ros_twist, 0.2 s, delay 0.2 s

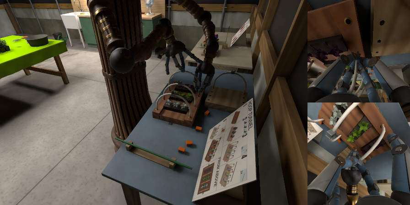R 419 94 1041, 39 21 -90, -39 92 5, 4, tips 0 -17 179, 116 0 177, 1 7 175, -124 0 174. L 532 151 898, 9 -43 -90, 59 75 -30, 2, tips 0 8 179, 16 9 182, 4 -14 180, -6 -4 180. Base. Camera 1027 -750 1510, -59 55 -58, 70 71 -4

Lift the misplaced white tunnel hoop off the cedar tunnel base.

right_twist: {linear: {x: -0.007, y: 0.017, z: 0.001}, angular: {x: 0.00, y: -0.03, z: 0.10}}
right_gripper: {position: 0.000}
right_thumb: {thumb_x: 0.000, thumb_y: 0.000, thumb_z: 0.000}
right_index: {index_x: 0.000, index_y: 0.000, index_z: 0.000}
right_middle: {middle_x: 0.000, middle_y: 0.000, middle_z: 0.000}
right_ring: {ring_x: 0.000, ring_y: 0.000, ring_z: 0.000}
left_twist: {linear: {x: -0.008, y: 0.018, z: -0.001}, angular: {x: -0.01, y: 0.00, z: 0.10}}
left_gripper: {position: 0.000}
left_thumb: {thumb_x: 0.000, thumb_y: 0.000, thumb_z: 0.000}
left_index: {index_x: 0.000, index_y: 0.000, index_z: 0.000}
left_middle: {middle_x: 0.007, middle_y: 0.000, middle_z: -0.004}
left_ring: {ring_x: 0.000, ring_y: 0.000, ring_z: 0.000}
cmd_vel: {linear: {x: 0.000, y: 0.000}, angular: {z: 0.00}}
